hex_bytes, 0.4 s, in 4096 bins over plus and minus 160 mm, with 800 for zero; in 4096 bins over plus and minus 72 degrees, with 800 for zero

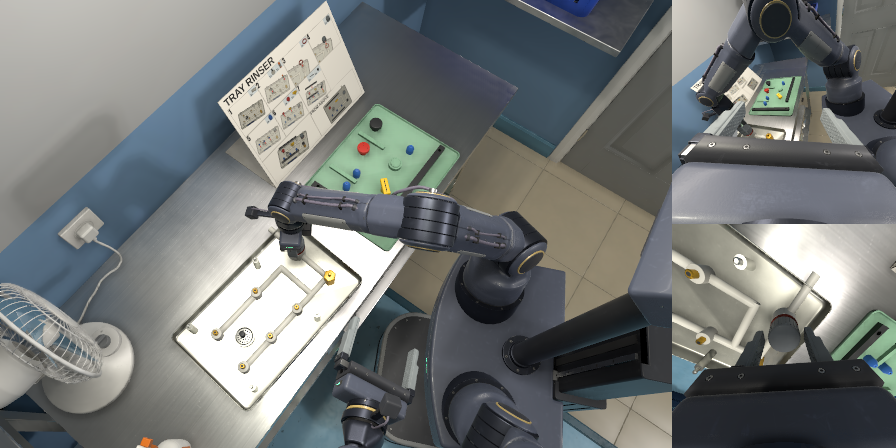R -77 1125 438, 0 100 1, 5 -1 100, 56. L 101 840 145, 28 33 90, 86 34 -39, 110. Camera 1217, 2 92 40, 100 -2 0

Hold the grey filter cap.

8007FE8008017FD3847CA8007FF801800800800000
